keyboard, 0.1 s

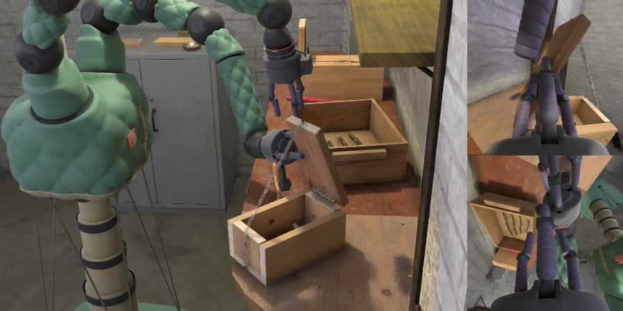R 109 497 1244, 15 98 12, -70 19 -69, 54. L 132 548 1137, 41 -32 -86, -81 -56 -18, 30. Camera 762, -2 44 90, 100 5 0

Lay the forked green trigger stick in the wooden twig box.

R> a13 r1 s20 e1 L> x30
